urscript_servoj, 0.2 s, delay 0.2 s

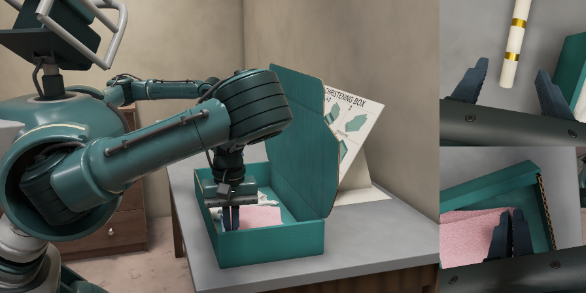R joints 115 24 -117 120 -77 65 6, 350 -67 52, 1 0 -100, -99 15 -1, 4. L joints 102 73 -99 109 82 -75 36, 485 362 97, 34 0 -94, -2 -100 -1, 60. Torso joints 270. Base. Camera 148 -862 497, 22 93 -29, 97 -24 -4
servoj([2.0143, 0.4215, -2.0464, 2.0948, -1.3449, 1.1387, 0.1072]) # right
rq_move(247) # right
servoj([1.7745, 1.2733, -1.7230, 1.8998, 1.4280, -1.3109, 0.6211]) # left
rq_move(116) # left
set_torso([0.270])
set_base([0.000, 0.000, 0.0000])

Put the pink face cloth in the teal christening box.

servoj([2.0145, 0.4204, -2.0469, 2.0940, -1.3450, 1.1386, 0.1102]) # right
rq_move(191) # right
